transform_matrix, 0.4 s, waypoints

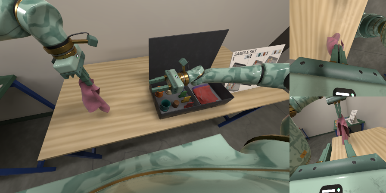R 397 -123 271, 3 100 -9, 100 -3 -1, 40. L 434 134 324, 0 -8 -100, -100 2 0, 2. Base. Head -14 55. Camera 123 -17 603, 56 -14 -82, -24 -97 0
right matrix: 0.012 1.000 0.028 0.397 0.092 -0.029 0.995 -0.123 0.996 -0.009 -0.093 0.271; gripper: 0.040
left matrix: -0.023 -1.000 -0.004 0.434 -0.997 0.023 -0.078 0.134 0.078 0.002 -0.997 0.324; gripper: 0.002
base: 0.000 0.000 0.000
head: -0.242 0.961

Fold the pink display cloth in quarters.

right matrix: 0.012 1.000 0.029 0.397 0.092 -0.029 0.995 -0.123 0.996 -0.009 -0.093 0.271
left matrix: -0.024 -1.000 -0.001 0.431 -0.995 0.024 -0.100 0.116 0.100 -0.001 -0.995 0.363; gripper: 0.000
